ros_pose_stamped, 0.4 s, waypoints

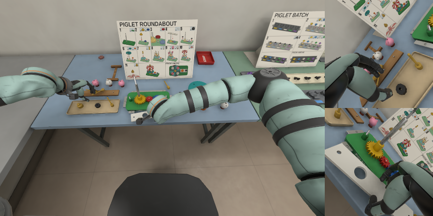R 450 48 33, -3 3 -100, 98 22 -2, 22, tips 13 15 91, 14 62 91, 5 37 53. L 511 352 92, 0 0 -100, -99 13 0, 35, tips 13 -15 104, 20 -63 105, 5 -64 105. Base. Head 1 46. Camera 169 3 518, 54 1 -84, 2 -100 0
right_pose: {position: {x: 0.4500, y: 0.0479, z: 0.0330}, orientation: {x: -0.625, y: -0.781, z: -0.001, w: 0.020}}
right_gripper: {position: 0.0224}
right_thumb: {thumb_x: 0.0135, thumb_y: 0.0147, thumb_z: 0.0910}
right_index: {index_x: 0.0139, index_y: 0.0620, index_z: 0.0913}
right_middle: {middle_x: 0.0053, middle_y: 0.0374, middle_z: 0.0534}
left_pose: {position: {x: 0.5106, y: 0.3520, z: 0.0924}, orientation: {x: 0.659, y: -0.752, z: 0.000, w: 0.000}}
left_gripper: {position: 0.0355}
left_thumb: {thumb_x: 0.0128, thumb_y: -0.0153, thumb_z: 0.1044}
left_index: {index_x: 0.0198, index_y: -0.0632, index_z: 0.1053}
left_middle: {middle_x: 0.0055, middle_y: -0.0637, middle_z: 0.1051}
base: {forward: 0.0000, left: 0.0000, turn_left: 0.000}
head: {pan: 0.017, tilt: 0.803}

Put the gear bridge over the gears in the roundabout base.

right_pose: {position: {x: 0.4812, y: 0.0654, z: 0.0512}, orientation: {x: -0.661, y: -0.750, z: -0.004, w: 0.019}}
right_gripper: {position: 0.0074}
right_thumb: {thumb_x: 0.0143, thumb_y: 0.0268, thumb_z: 0.0876}
right_index: {index_x: 0.0156, index_y: 0.0504, index_z: 0.0872}
right_middle: {middle_x: 0.0052, middle_y: 0.0375, middle_z: 0.0533}
left_pose: {position: {x: 0.5106, y: 0.3522, z: 0.0920}, orientation: {x: 0.659, y: -0.752, z: 0.000, w: 0.001}}
left_gripper: {position: 0.0356}
left_thumb: {thumb_x: 0.0130, thumb_y: -0.0152, thumb_z: 0.1043}
left_index: {index_x: 0.0198, index_y: -0.0635, index_z: 0.1050}
left_middle: {middle_x: 0.0055, middle_y: -0.0630, middle_z: 0.1049}
base: {forward: 0.0000, left: 0.0001, turn_left: 0.000}
